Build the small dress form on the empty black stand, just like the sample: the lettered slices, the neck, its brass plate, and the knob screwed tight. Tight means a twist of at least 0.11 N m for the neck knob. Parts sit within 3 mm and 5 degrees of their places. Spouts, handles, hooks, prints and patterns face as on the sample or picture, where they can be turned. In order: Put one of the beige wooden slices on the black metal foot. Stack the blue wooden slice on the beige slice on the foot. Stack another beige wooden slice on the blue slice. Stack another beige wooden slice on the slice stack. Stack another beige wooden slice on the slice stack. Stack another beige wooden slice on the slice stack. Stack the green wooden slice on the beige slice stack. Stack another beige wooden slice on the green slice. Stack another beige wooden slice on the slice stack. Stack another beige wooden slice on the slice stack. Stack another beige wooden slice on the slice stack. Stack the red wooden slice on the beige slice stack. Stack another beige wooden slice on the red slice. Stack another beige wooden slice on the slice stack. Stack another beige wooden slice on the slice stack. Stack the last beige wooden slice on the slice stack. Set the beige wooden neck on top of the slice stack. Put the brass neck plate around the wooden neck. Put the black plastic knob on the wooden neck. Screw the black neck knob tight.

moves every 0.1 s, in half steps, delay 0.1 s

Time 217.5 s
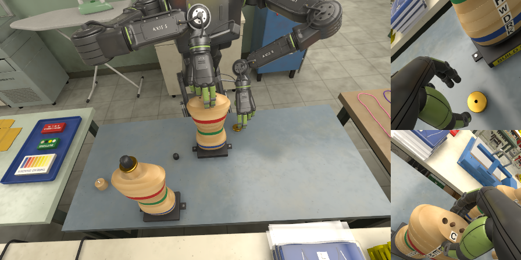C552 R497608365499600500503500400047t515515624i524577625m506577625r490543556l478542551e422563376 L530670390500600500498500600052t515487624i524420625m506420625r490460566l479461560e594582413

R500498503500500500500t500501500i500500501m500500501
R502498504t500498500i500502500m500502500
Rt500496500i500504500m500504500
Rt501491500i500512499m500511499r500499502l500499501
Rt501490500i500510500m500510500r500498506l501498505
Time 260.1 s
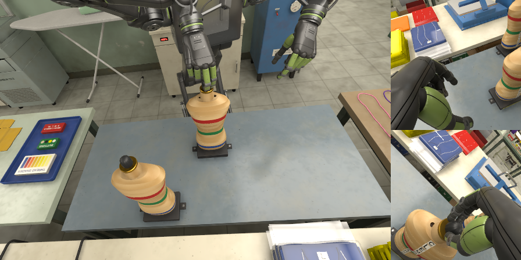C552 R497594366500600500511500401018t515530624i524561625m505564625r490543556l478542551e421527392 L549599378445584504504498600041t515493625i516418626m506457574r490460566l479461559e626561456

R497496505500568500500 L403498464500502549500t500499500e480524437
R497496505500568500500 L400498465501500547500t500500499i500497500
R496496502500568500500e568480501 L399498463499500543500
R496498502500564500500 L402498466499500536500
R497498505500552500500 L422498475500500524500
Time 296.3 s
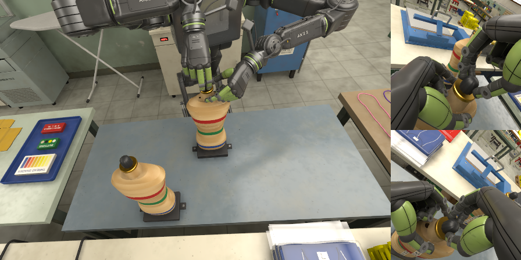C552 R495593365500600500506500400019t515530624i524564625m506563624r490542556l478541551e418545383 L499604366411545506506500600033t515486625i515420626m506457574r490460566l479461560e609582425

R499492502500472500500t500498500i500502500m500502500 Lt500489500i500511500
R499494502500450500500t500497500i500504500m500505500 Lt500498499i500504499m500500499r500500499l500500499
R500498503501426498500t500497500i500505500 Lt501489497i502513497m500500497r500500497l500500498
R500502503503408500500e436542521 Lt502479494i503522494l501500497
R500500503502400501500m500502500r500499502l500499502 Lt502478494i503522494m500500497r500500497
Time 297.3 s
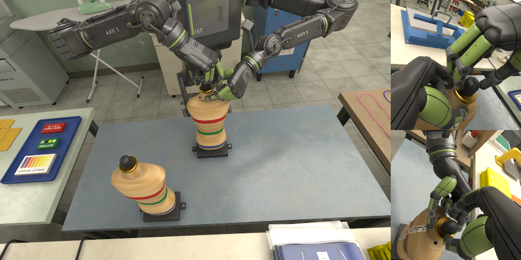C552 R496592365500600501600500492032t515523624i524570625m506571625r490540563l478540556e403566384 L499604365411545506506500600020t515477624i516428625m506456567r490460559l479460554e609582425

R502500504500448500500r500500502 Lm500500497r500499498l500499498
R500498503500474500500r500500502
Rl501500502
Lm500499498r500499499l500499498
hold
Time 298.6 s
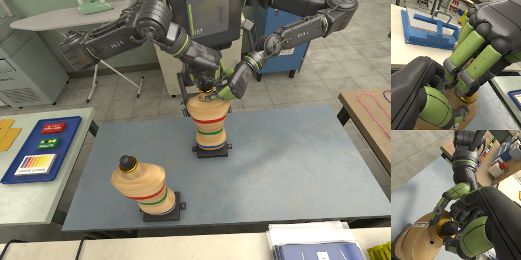C552 R497592365500600501599500516029t515524624i524569625m506569625r490540566l479539559e407568382 L499604365411545506506500600021t515477624i516428625m506455563r490458556l478458551e609582425

R498500503500516500500t500511500i500490500 Lt503478494i502523494
R500500503499528502500t500499500i500499500m500499500
R498502503499544502500t502507498i499496499m500497498r500500499 Li504522494
R498502503498556499500t503516495i498493497m500493496r500500497l500500497
R498498503498562499500t504522493i498490496m500490495 Lt503479494
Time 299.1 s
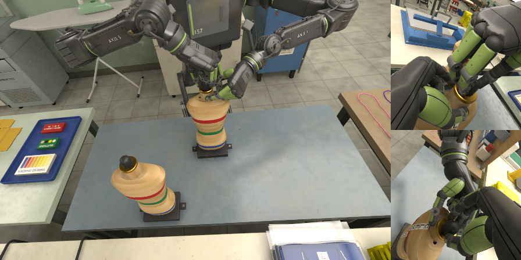C552 R496593366500600500599500489020t514528624i524563626m506563626r490540566l479539559e404567384 L499604365411545506506500600021t515477624i515427625m506455563r490457556l478458551e609582425

R499498502500562500500t503520493i498490496r500500497
R499498502500562500500t503521493i498488496m499489495r500500497l501501498 L500498503500498500500
R499496502497562500500m499489496r500500497l501501498
R498496503497562500500r500500497l501501498e515470496 L499498504500496500500
R499496502500562500500r500500497l500500498 L500496503500494500500
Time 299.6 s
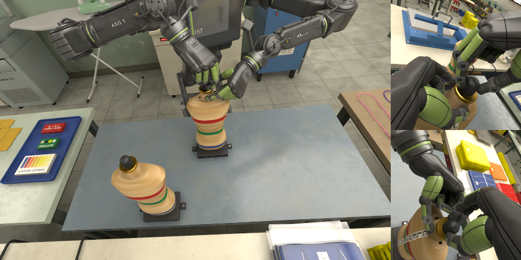C552 R496593366500600500573500432018t515530624i524563625m506562625r490540560l479540554e403561386 L499604365411545504505500600021t515477624i515427625m506455563r490457556l478458551e609584425

R499496502500562500500 L500498503
R498496503500562500500r500501497l500500498 L500498503500496500500
R498496503498562499500 L501498506500494500500
R499496502498560499500 L501498506500494500500
R499496502500550500500r499501499l500501499 L500498503500494500500
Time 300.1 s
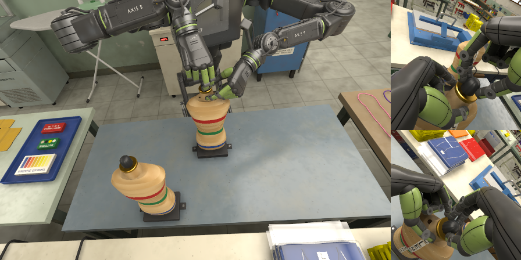C552 R495593366501600500524500403018t513530624i524562625m506562626r490541557l479541552e413554381 L498604366411545500500500600021t515477624i516427625m506455563r490457556l478458551e608587425

R499496502500536500500e535480492 L500498503500494500500
R499498502499518502500
Rt507520494i498489497r500502499
hold
hold
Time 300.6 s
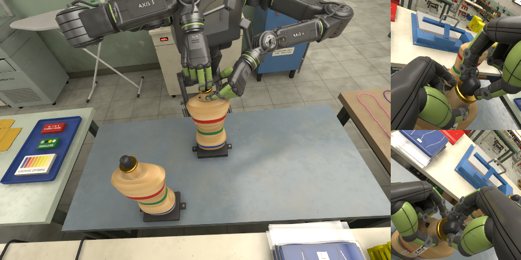C552 R495593365500600500508500400017t512530624i524562625m506562626r490543556l478542551e417552380 L498604366411545498498500600020t515477624i516427625m506455563r490457556l478458551e608588425

R500498503 L500500503
R502500504t508521493
R502502504 L502500504
R503504502
R503506502 L500502503
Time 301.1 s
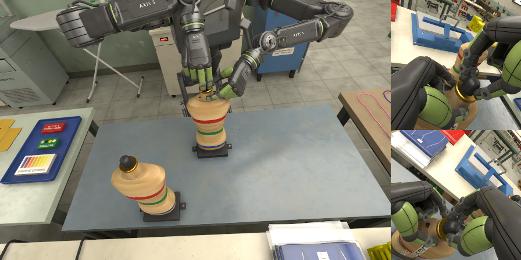C552 R496593366500600500508500400017t513530624i524562626m506562626r490543556l478542551e418552380 L499604366411545498498500600020t515477624i516427625m506455563r490457556l478458551e608588426

R503508502
L500500503
R500508503 L500500503
hold
Rt509521493
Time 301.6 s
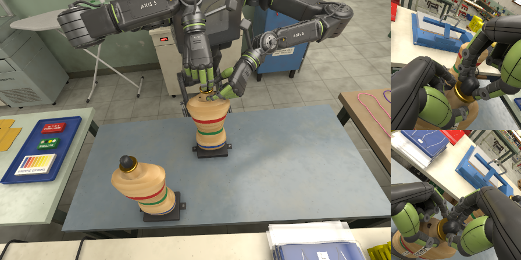C552 R496594366500600499508499400017t513530624i524562626m506562625r490543556l478542551e419552380 L499605366411545498498500600020t515476624i516427625m506455563r490457556l478458551e608588426

hold
hold
R500506503503508500500 L500500503500498500500
R500506503501516498500
R500506503500524500500 L500500503500496500500
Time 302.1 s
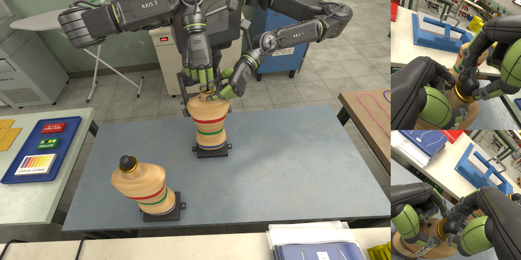C552 R496594366501600500503500400017t513530624i524562626m506562625r490543556l478542551e420552379 L499605366411545498497500600020t515476624i516427625m506455563r490457556l478458551e608589426

R500506503500530503500e528476498
R500504503502536501500e533456506 L500498503500494500500
R500504503500538500500t510521493i497488496e532450510 L500498503500494500500
R500504503500532500500e531454512 Lt504481495
R500504503500524500500e525466510 L500500503500496500500
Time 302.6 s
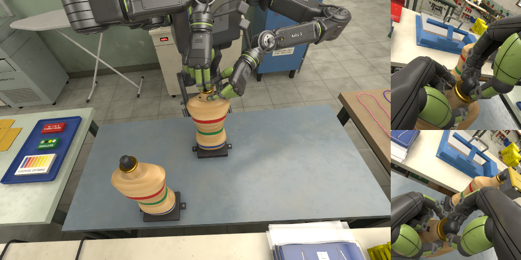C552 R496594366500600500475500403017t513530624i524562626m506562625r490543556l478542551e426543380 L499605366411545495494500600020t515476624i516427625m506455563r490457556l478458551e608591426

R500504503500516500500
hold
L499498502
Rt512521493
hold
R500504503500504500500e505490503
R500504503500508500500e510484507
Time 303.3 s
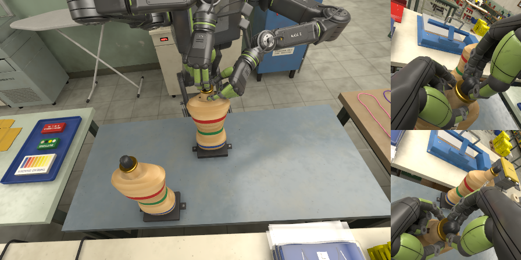C552 R496594366500600500466500406017t512530624i524562626m506562625r490543556l478542551e430538382 L499605366411545494493500600020t515476624i516427625m506455563r490457556l478458551e608591426

R500502503502514501500e515484506
R500502503502518501500t513522493e518482505
R500502503500520500500e520476509
R500502503500520500500e521474512
R499502504501520498500
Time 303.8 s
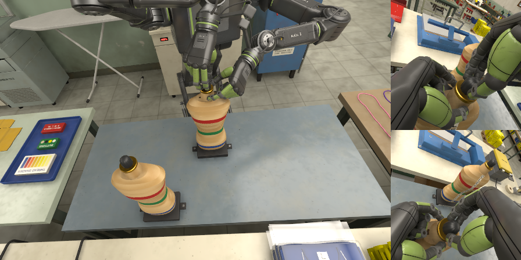C552 R496594366500600500454499411017t512530624i524562626m506562625r490543556l478542551e434532385 L499605366411545494493500600020t515476624i516427625m506455563r490457556l478458551e608592426

R499502504501516498500
hold
R499502502500504500500
hold
hold
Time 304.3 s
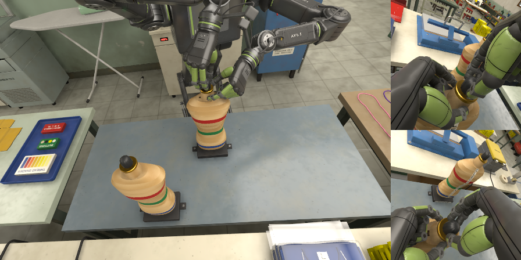C552 R496594366500600500447500415017t512530624i524562626m506562625r490543556l478542551e435531385 L499605366411545494493500600020t515476624i516427625m506455563r490457556l478458551e608591426

R500506503500490500500
R500508503500480500500
R499512502503486500500
R499516502 Lt505481495
R500520503
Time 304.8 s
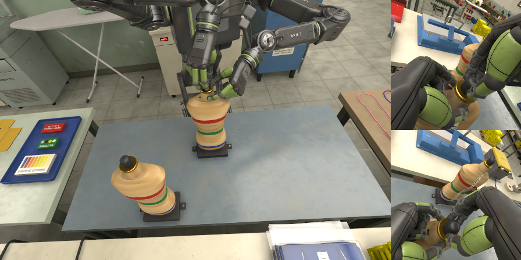C552 R496594366500600500455500410017t514529624i524562626m506561625r490543556l478542551e433532385 L499605366411545494493500600020t515476624i516427625m506455563r490457556l478458551e608591426

R500524503
R500522503502500501500t503521493i499490496
R500522503
hold
hold
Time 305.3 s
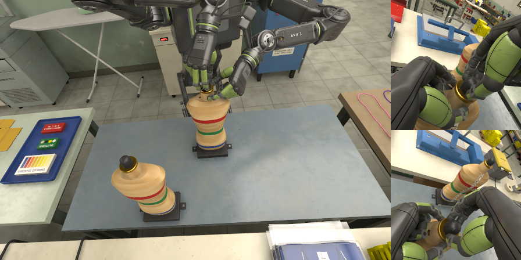C552 R496595366500600499455499411017t513529624i524560624m506561624r490543556l478542551e433532385 L499605366411545494493500600020t515476624i516427625m506455563r490457556l478458551e608592426

R499508504t503516495i498493498m500493497
R502500504500500500500t501506499i499498499m500497499e502492504
R500498503t500499500i500501500m500501500
R501500506t500497500i500503500m500503500
Rt501495500i500505500m500504500
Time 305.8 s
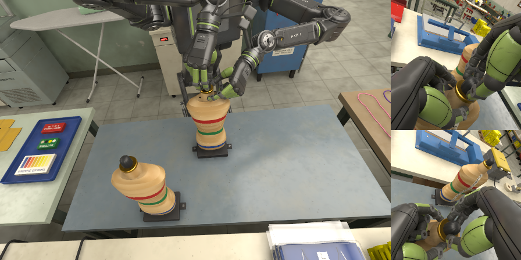C552 R496594365500600499455499411021t512527624i524563625m506563625r490543556l478542551e434531386 L499605366411545494493500600020t516477624i516428625m506455563r490457556l478458551e608592426

Rt502483500i501518500m500518500r500498504l500500503
Rt502478500i500527500m500530499l500499503
R499494502t502483500i499520500m500522500r500498507l501498506
R499478502m501509500r500500504l500499503
R496456502500498500500i499502500r500500504l500500503
